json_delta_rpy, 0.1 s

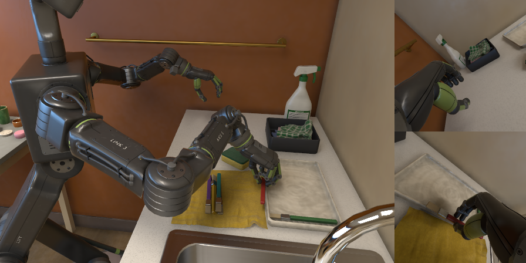R 552 -295 961, 5 -3 -100, 86 -50 6, 9, tips 15 36 124, 24 60 125, 6 60 125, -10 42 58, -22 41 52. L 543 139 1067, 33 -10 -94, -89 29 -35, 41, tips 15 -19 124, 21 -75 125, 4 -75 125, -13 -76 122, -28 -77 109. Base. Camera 156 -904 1483, 27 85 -46, 95 -30 0

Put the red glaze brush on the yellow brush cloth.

{"right": {"position": {"x": -7.2, "y": 2.0, "z": -0.1}, "rotation": {"roll": -0.1, "pitch": 0.2, "yaw": 0.5}, "grip": 0.00}, "left": {"grip": 0.43}}
